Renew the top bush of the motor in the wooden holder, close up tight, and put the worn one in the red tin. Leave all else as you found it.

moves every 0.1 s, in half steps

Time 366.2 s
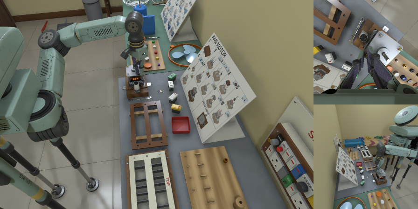C549 R474660444500600500428500570007e385617441

R504500496500388500500e498460486
R506500497500384500500
R507500499500384500500e505474490
R507500499500384500500e506492497
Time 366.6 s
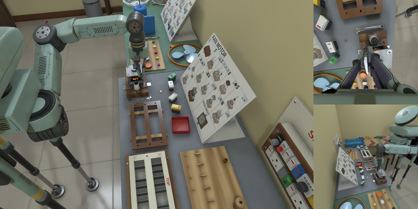C549 R475660443500600500400500491007e385610438

R507500502500386500500e506500500
R507500502499384499500e504502502
R506500503500384500500e504502502
R504500504500386500500e504502502
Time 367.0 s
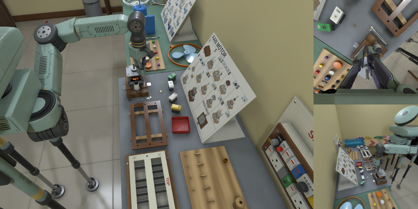C549 R476660444500600500442500419007e386610438

R504500504500382500500e501496499
R503500506501386499500e501504501
R503500506501386499500e500500500
R500500506500384500500e500506503
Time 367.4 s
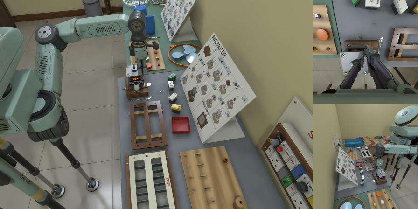C549 R476660445500600500525500403007e387610438

R498500504500384500500
R497500506500384500500e494502500
R496500504501384499500e494502500
R496500504500384500500e494508503
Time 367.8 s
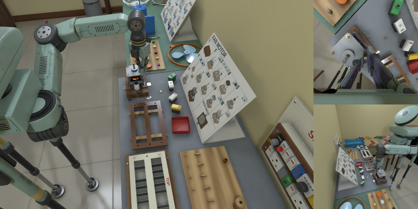C549 R475660446500600500590500457007e386610438

R496500501500384500500e493498498
R494500500500384500500e496504501
R494500500501384501500e496498498
R493500498501382501500e496504501
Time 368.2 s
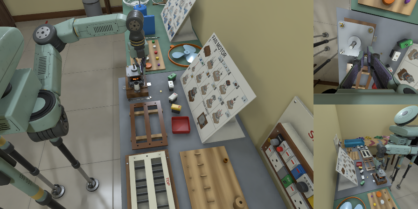C549 R474660446500600500591500542007e385610438

R494500497500384500500e496498498
R496500496500392500507e496492496
R497500497500432500500
hold
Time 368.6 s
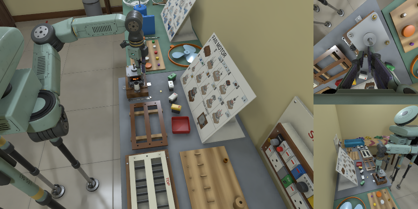C549 R473660445500600500540500592014e383609437

hold
hold
hold
R501500501500548500500e507522510
R504500504500596500500
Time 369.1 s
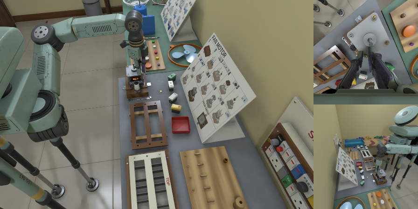C549 R473660445500600500551500586014e384611438

R505500506500616500500
R504500504500616500500
R504500502500616500500
R506500500500616500500e510510505
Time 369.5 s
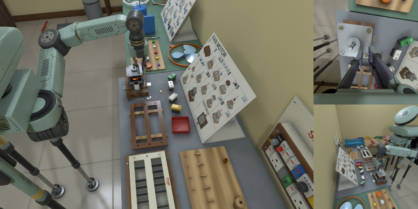C549 R474660446500600499599500515014e386619441

R507500499500614500500e507502502
R506500497501616499500e507502502
R506500497501616499500e504496499
R504500496500616500500
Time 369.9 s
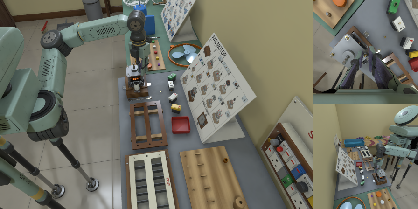C549 R476660446500600500575500434014e387618441

R503500494500614500500e504494499
R503500494500614500500
R500500494500614500500e501504501
R500502494500616500500e497492497
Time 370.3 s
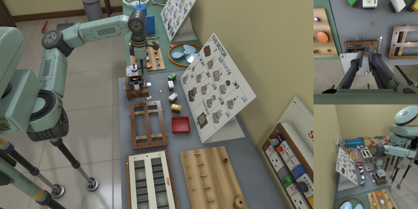C549 R476660445500600500498500400014e388619442

R497500494500614500500
R497498494499618499500e496496498
R497500497499614499500e496496498
R494500497500614500500e496504501
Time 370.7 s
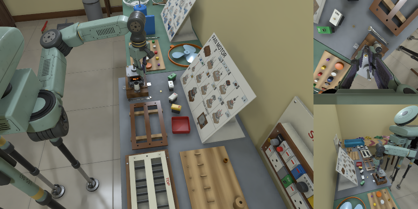C549 R476660444500600500422500437014e387618441

R494500497500614500500e494500500
R496500498500614500500
R494500500500616500500e492494497
R493502501500618500500
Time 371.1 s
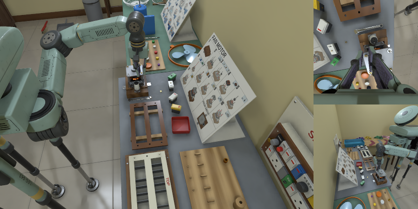C549 R475660443500600500402500519014e386618441

R493500504500616500500e492494497
R496500504500610500492e494494497
R499498501500566500500
R500500500500524500500
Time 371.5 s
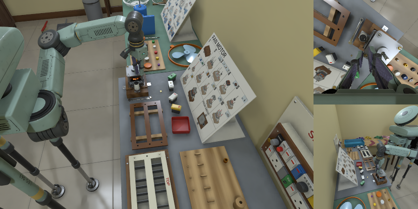C549 R473660444500600500438500579014e385618441

hold
hold
hold
hold
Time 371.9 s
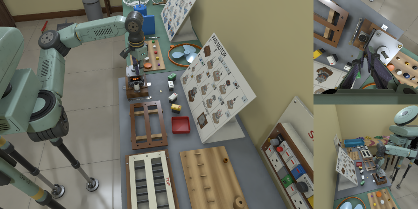C549 R473660444500600500440500580008e385619441

hold
R500500500500500500497
hold
R500500500500492500500
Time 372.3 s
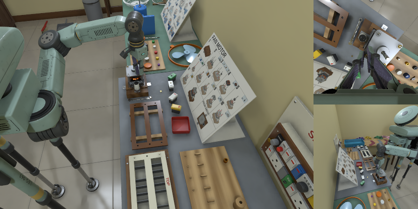C549 R473660444500600500440500580007e385619441

R501500499500450500500
R504500496500408500500
R504500496500390500500e498460486
R506500497500386500500
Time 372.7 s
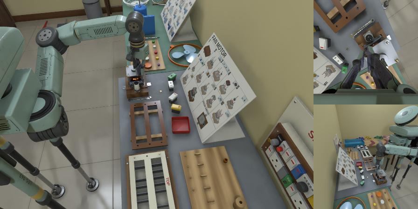C549 R474660443500600500410500544007e385613439

R506500500500384500500e502474490
R506500500500386500500e503492497
R506500500500386500500e506500500
R506500503500386500500e504502502
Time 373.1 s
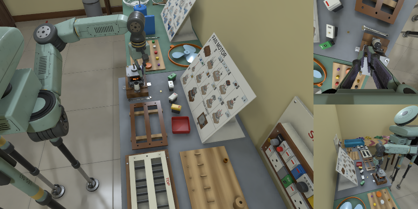C549 R475660443500600500414500450007e386610438

R504500504500386500500e504502502
R504500504500386500500e503504503
R503500506500386500500
R501500504501384499500e500500500
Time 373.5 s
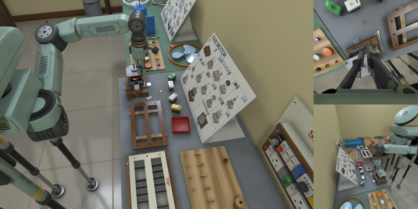C549 R476660444500600500483500401007e387609438

R500500506501386499500e499504501
R500500506500386500500e500508503
R497500506500386500500e497500500
R496500504500384500500e496506501
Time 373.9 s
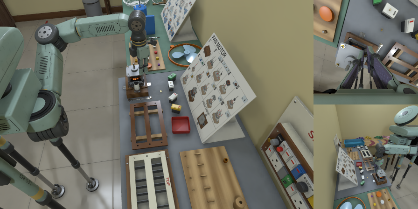C549 R476660446500600500564500423007e387610438

R496500504500384500500
R494500503500382500500e494502500
R494500500500384500500e494500500
R494500500500386500500e496506501
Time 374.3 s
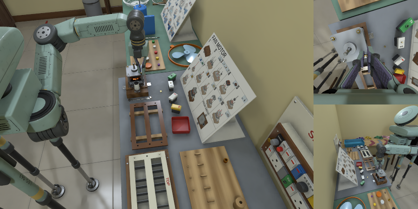C549 R475660446500600499600500500007e385610438

R493500498501384501500e496498498
R494500497500382500500e496504501
R496500496500386500500e496498498
R496500496500392500507e497494497
